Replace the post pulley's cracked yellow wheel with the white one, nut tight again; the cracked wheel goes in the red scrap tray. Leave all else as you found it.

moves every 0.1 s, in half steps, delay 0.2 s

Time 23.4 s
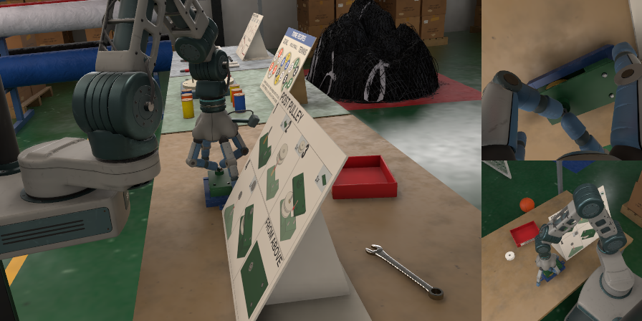C520 R479605527500600500421500439005t500489628i598500656m500512627r402500656e459485485

R500502500500466500500
hold
hold
R500502500500508500500i499500500m500496497r501500500
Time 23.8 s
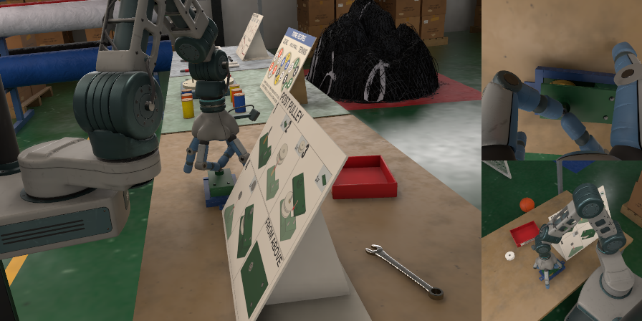C520 R479605527500600500446500416005t500489628i598500656m500512627r402500656e459485485

R498502501500514500500t500501499m500498499
R498502504500524500500t500499500i501500500m500501500r499500500
R496500508500538500500t500497500i501500500m500503500r499500500
R498500507500568500500t500495500m500505500
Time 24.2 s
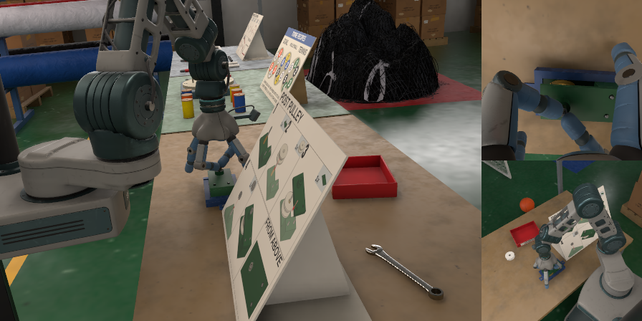C520 R479605527500600500439500421005t500488627i598500656m500512627r403500656e459485485

R501500504500596500500t500491500i509500495m500510500r491500495
R500500500500610500500i517500489m500507500r485500491e500502497
R500500500500612500500r482500488
R500500500500612500500i517500488r486500490
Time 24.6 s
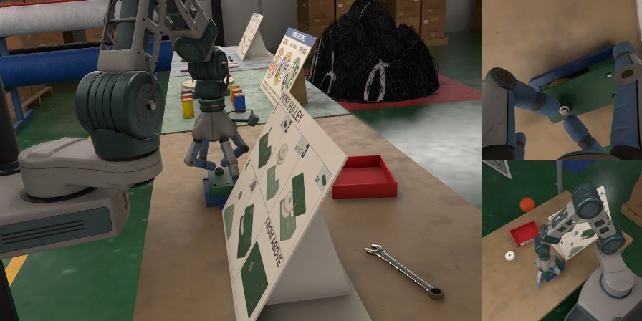C520 R478605528500600500404500471021t500480627i605500652m500520627r395500652e459485486

R501500502500612500500r488500491
R500500500500612500500i508500493
R499500498500610500500r494500495e499502496
R500500500500610500500i502500498
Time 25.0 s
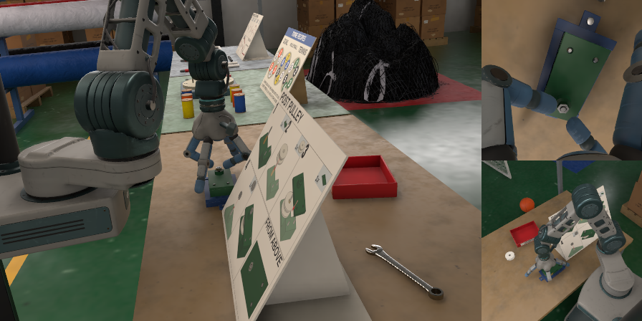C520 R478605528500600500414500551024t500479628i622500640m500521628r379500641e459485486

R500500500500610500500
R500500500500612500500i501500499
R500500500501612502500
R500500500501610502500
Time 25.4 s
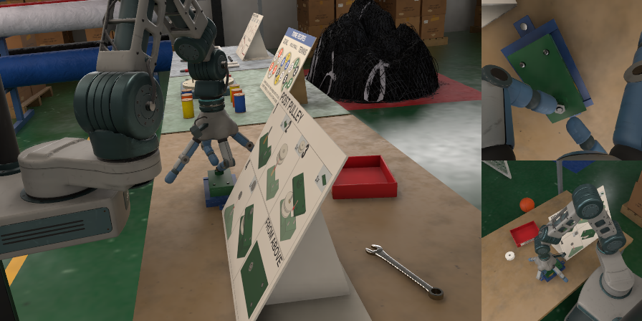C520 R478605528500600500478500598024t500479628i623500639m500521628r376500639e459485486

R500500500500610500500e500504497
R500500500500610500500
R499500498500612500500
R500500500500612500500
